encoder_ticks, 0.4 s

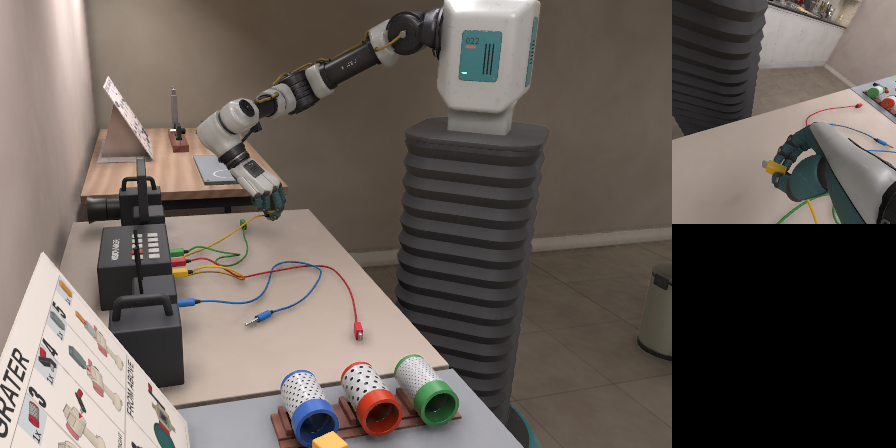R joints -4 61 95 99 -91 -66, 287 -413 76, -30 4 -95, 23 97 -4, 7, tips 15 35 124, 24 57 125, 7 56 126, -10 41 58, -21 41 52. Torso joints 417. Base. Camera 1486 230 503, -88 -35 -32, -38 92 4
1998,2743,3134,3173,1013,1296,7,15,35,124,24,57,125,7,56,126,-10,41,58,-21,41,52,417,0,0,2048

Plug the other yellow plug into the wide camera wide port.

1983,2830,3292,3087,1125,1322,0,15,47,120,22,52,123,6,49,122,-10,42,56,-22,42,51,417,0,0,2048
